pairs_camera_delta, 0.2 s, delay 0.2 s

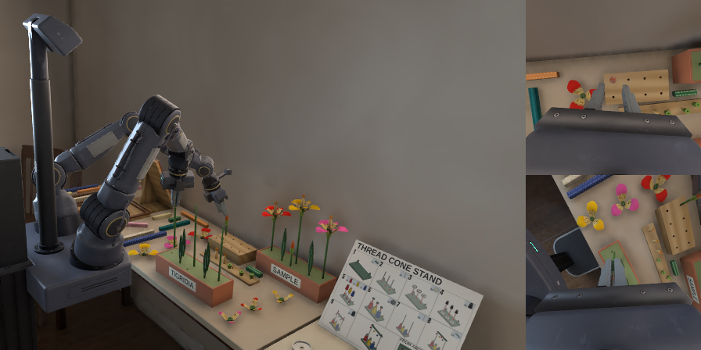R -316 99 1765, -16 86 49, 91 -5 40, 4. L -165 150 2019, 28 82 51, 55 29 -78, 32. Base. Camera 925, 8 -95 -30

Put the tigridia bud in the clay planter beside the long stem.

R: position x=-1 y=+3 z=+0 grip=-4 | L: position x=+1 y=+3 z=+2 | base forward=+0 left=+0 turn_left=+0.0
